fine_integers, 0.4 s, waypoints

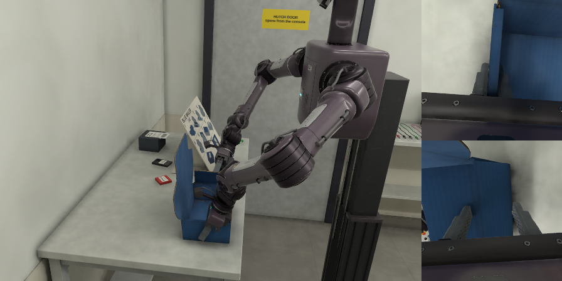R 419 -102 87, 30 71 -64, -4 -66 -75, 63. L 445 161 27, 42 -5 -91, -7 -100 2, 9. Base. Camera 407 1116 742, 2 -93 -37, -100 -4 3
41880,-10245,8743,-22747,2104,-3325,6270,44546,16110,2660,30307,-980,6696,900,0,0,0

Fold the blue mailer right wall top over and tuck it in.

42093,-6616,9316,-24155,1957,-3408,6615,44534,15964,2594,30487,-1016,6714,0,7,-6,2
